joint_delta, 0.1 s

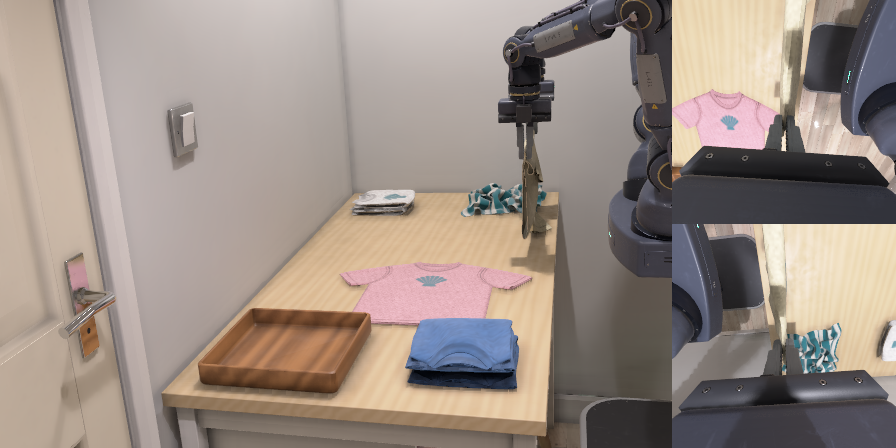R joints 4 6 24 110 -22 73 -62, 361 -179 252, -1 0 -100, 100 0 -1, 5. L joints -6 12 25 108 -23 73 -50, 362 115 253, 0 0 -100, -100 0 0, 5. Torso joints 482. Base. Camera 265 1873 634, 29 -92 -28, -96 -27 -8

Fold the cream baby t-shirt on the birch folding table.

R502542492480479480504502 L506537489480480481496502 B500500500
